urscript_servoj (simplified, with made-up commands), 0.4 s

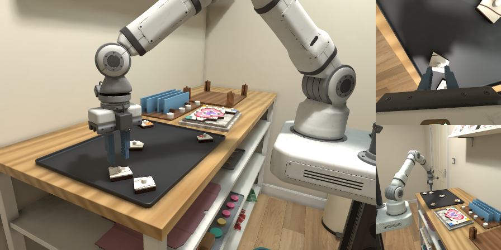R joints -46 44 85 0 51 64, 490 443 942, 0 0 -100, -31 -95 0, 26. Torso joints 538. Base. Camera 107 847 1200, 42 -85 -31, -89 -45 4
servoj([-0.8009, 0.7719, 1.4803, -0.0004, 0.8899, 1.1132])
rq_move(195)
set_torso([0.538])
set_base([0.000, 0.000, 0.0000])

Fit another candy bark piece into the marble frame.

servoj([-0.8006, 0.8077, 1.4895, -0.0003, 0.8448, 1.1129])
set_base([0.000, 0.000, 0.0004])
